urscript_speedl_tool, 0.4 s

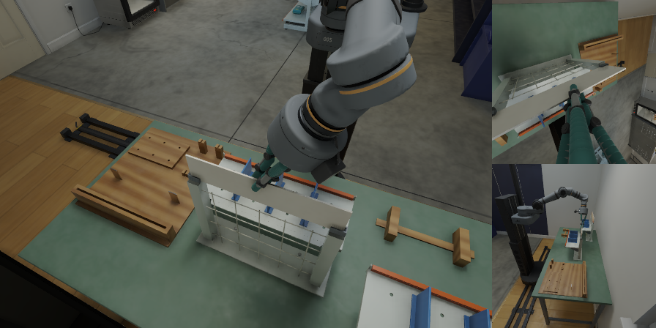R 14 433 333, -39 90 18, -92 -37 -13, 8. Base. Camera 768, -2 75 66, 100 3 0

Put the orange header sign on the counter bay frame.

speedl(in_tool([0.001, 0.000, 0.004, 0.00, 0.00, 0.00]), a=5)
rq_move(218)
set_base([0.000, 0.000, 0.000])
